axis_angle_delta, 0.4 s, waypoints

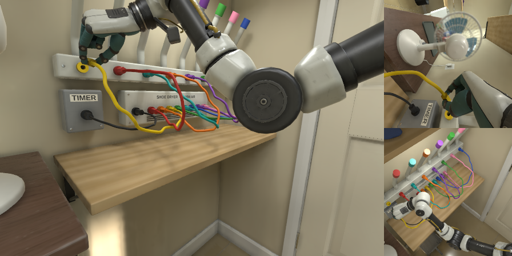R 710 -135 1039, 71 -4 -70, 23 96 17, 3, tips 13 34 124, 16 60 126, 7 45 62, -10 43 56, -22 42 50. Base. Camera 286 144 979, 47 -86 -20, -87 -49 3

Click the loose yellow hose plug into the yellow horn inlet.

position: 3.6 -0.7 0.9; rotation: 0.30 -0.77 -0.57 0.5; gripper: 0.0; thumb: 0.6 2.8 -1.3; index: 0.5 -2.9 -1.4; middle: 0.0 0.0 0.0; ring: 0.0 0.0 -0.1; little: 0.0 0.0 0.0
base: 0.0 0.0 0.0
